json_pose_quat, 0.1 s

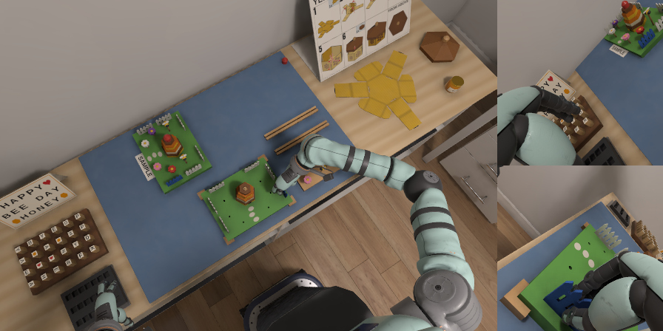R 486 -155 45, 0 7 -100, -3 100 7, 0, tips 12 34 104, 19 45 105, 5 44 105. L 419 353 251, 0 0 -100, -100 0 0, 81, tips 13 10 103, 18 -89 104, 3 -89 105. Base. Camera 304 80 1098, 27 -17 -95, -52 -85 0
{"right": {"position": [0.486, -0.155, 0.045], "rotation": [0.001, 0.017, -0.999, -0.035], "gripper": 0.000, "thumb": [0.012, 0.034, 0.104], "index": [0.019, 0.045, 0.105], "middle": [0.005, 0.044, 0.105]}, "left": {"position": [0.419, 0.353, 0.251], "rotation": [0.001, 0.708, -0.706, 0.000], "gripper": 0.081, "thumb": [0.013, 0.010, 0.103], "index": [0.018, -0.089, 0.104], "middle": [0.003, -0.089, 0.105]}, "base": [0.000, 0.000, 0.000]}

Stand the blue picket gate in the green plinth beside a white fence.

{"right": {"position": [0.486, -0.156, 0.040], "rotation": [0.000, 0.017, -0.999, -0.034], "thumb": [0.013, 0.046, 0.099], "index": [0.018, 0.038, 0.102], "middle": [0.004, 0.038, 0.102]}, "left": {"position": [0.418, 0.353, 0.251]}}
